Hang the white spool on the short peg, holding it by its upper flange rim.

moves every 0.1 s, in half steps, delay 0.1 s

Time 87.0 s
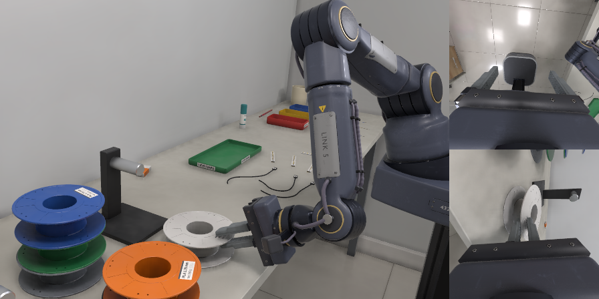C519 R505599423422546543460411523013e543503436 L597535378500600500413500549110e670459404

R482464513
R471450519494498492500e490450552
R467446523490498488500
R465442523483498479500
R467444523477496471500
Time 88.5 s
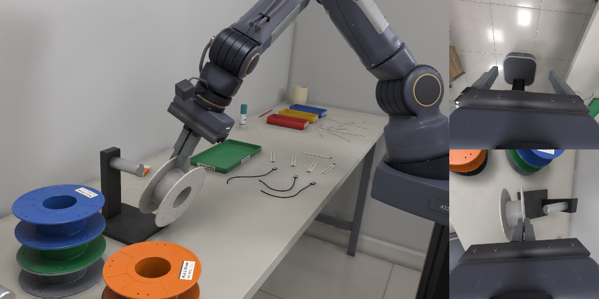C519 R480567436461592501419466548002e548472486 L597535378500600500413500549110e670459404

R463486521475496473500
R465490523475494473500
R471492519479494479500
R480494515486496486500
R492496508494500492500
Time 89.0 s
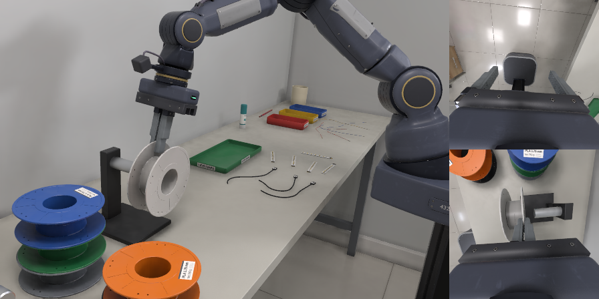C519 R470564442485597479412497548002e540482497 L597535378500600500413500549110e670458404

R500498502498500498500
hold
hold
R486496510
R467494519500502502500
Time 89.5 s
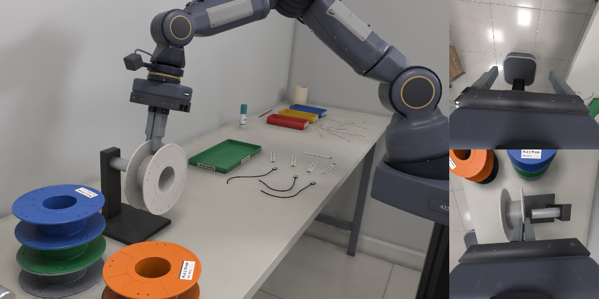C519 R469564443489597476412501548002e539484498 L597535378500600500413500549110e670458404

R459494525
R459496525
R459496523502500502500
R459498523
R465502519
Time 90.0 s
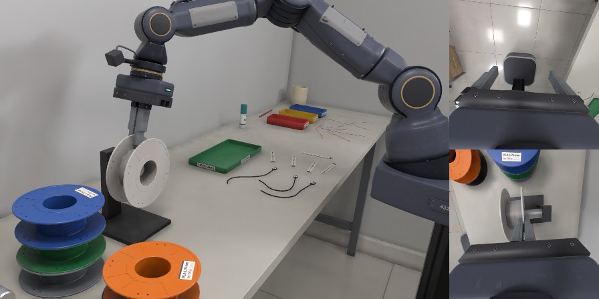C519 R458563449488597477413500549002e534490497 L597535378500600500413500549110e670458404

R473508517
R486510512
R496512504
R500506502
hold
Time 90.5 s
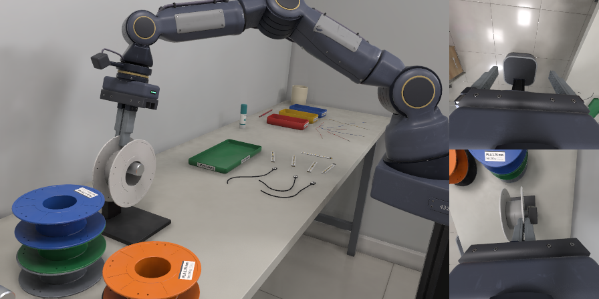C519 R452566452487597477413500549002e531496495 L597535378500600500413500549110e670458404

hold
R504500500500500500524
hold
hold
hold
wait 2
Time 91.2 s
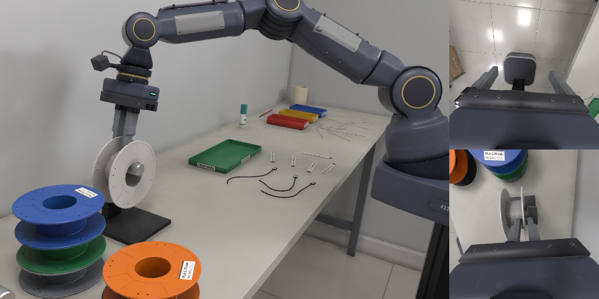C519 R452567452487597477413500549022e531497495 L597535378500600500413500549110e670458404

R502496502
hold
R504488502
R508472506
R514452508
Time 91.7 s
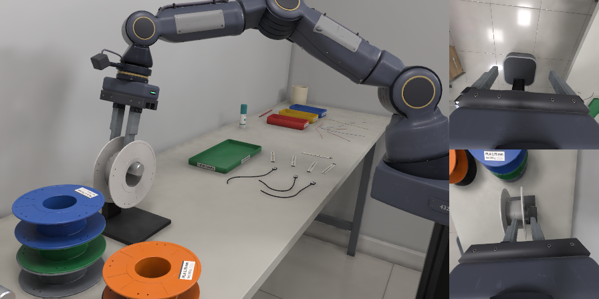C519 R452565452487597477413500548026e531496495 L597535378500600500413500549110e670458404

R520434511
R530426509
R538428503e530458515
R540440497
R536458495
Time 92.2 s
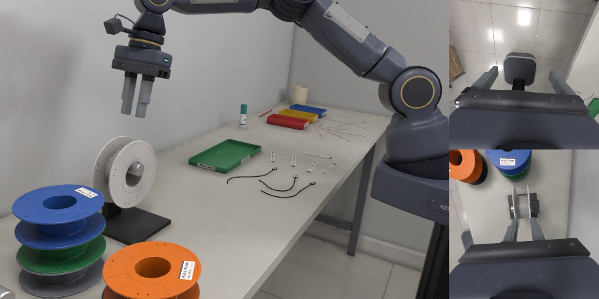C519 R458549454487597477413500549026e537486498 L597535378500600500413500549110e670458404

R524476495
R512488498
hold
hold
hold
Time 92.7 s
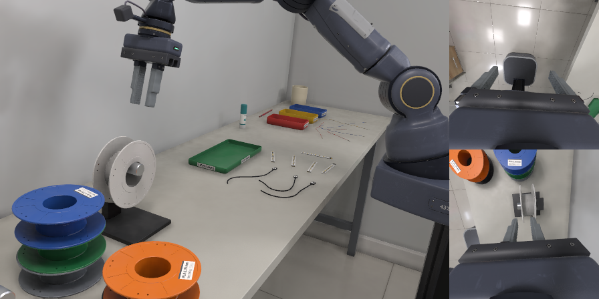C519 R462544453487597477413500549026e541481499 L597535378500600500413500549110e670458404

hold
hold
hold
hold
hold
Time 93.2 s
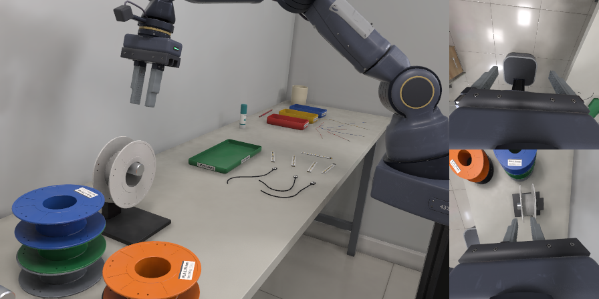C519 R462544453487597477413500549026e541482499 L597535378500600500413500549110e670458404

done
